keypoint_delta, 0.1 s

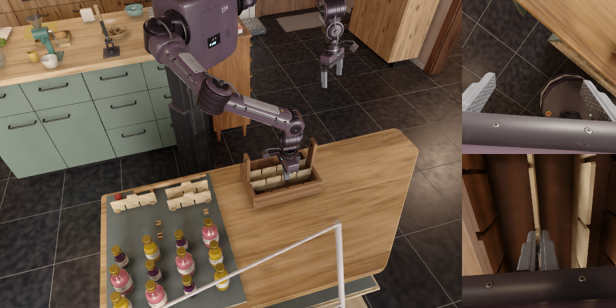R 170 1007 860, 0 100 0, -26 0 97, 3. L 388 788 1204, 13 99 -11, -67 0 -75, 110. Base. Camera 1070, -3 71 70, 100 5 0

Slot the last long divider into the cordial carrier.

R500501500505500478493500522 L500500500 B500500500
